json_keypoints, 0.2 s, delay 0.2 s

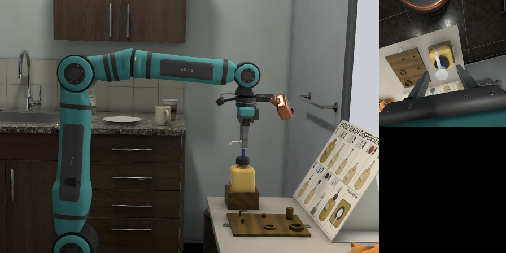R 572 -236 219, 1 1 -100, 42 91 1, 65. Camera -359 -1790 549, 42 89 -16, 91 -42 3
{"arm": {"points": [570.8, -237.1, 338.5, 553.9, -274.8, 218.1, 589.9, -197.6, 218.9]}}

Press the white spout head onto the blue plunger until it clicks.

{"arm": {"points": [569.8, -236.8, 355.2, 553.5, -274.6, 234.7, 589.5, -197.5, 235.7]}}
